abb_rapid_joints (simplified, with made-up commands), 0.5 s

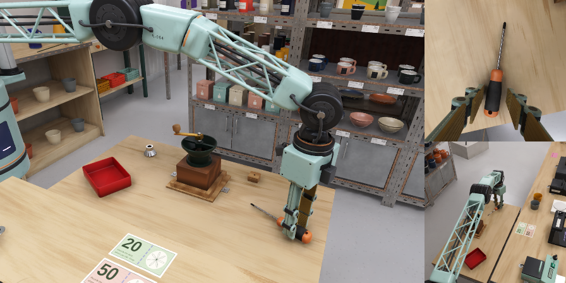R joints -9 80 33 0 67 -151, 1113 181 837, 0 0 -100, 34 94 0, 50. Torso joints 226. Base. Camera 1168 -457 1417, -38 78 -49, 89 45 2
MoveAbsJ [-9.5,80.2,33.2,0.0,66.5,-150.7], v10, fine, tool0;
g_MoveTo 49.9;
Set_torso [225.8];
Set_base [0.0,0.0,0.0];

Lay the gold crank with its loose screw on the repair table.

MoveAbsJ [-9.5,78.6,35.0,0.0,66.2,-148.9], v20, fine, tool0;
Set_base [0.1,-0.2,0.0];
